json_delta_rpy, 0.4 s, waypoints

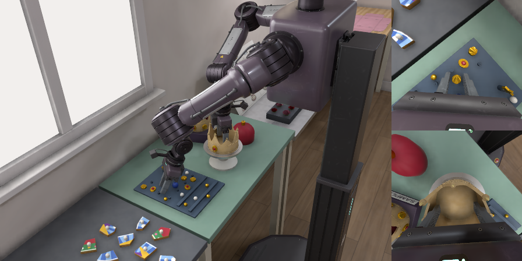R 352 7 120, 0 0 -100, -72 70 -1, 80. L 453 284 25, 29 29 -91, 70 -71 0, 31. Base. Camera -296 1084 966, 49 -68 -54, -83 -56 -5

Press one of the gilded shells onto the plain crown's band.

{"right": {"position": {"x": -0.2, "y": 0.1, "z": -0.3}, "grip": 0.74}, "left": {"position": {"x": -0.1, "y": 0.1, "z": -2.2}, "rotation": {"roll": -0.1, "pitch": 0.0, "yaw": 0.0}, "grip": 0.25}}
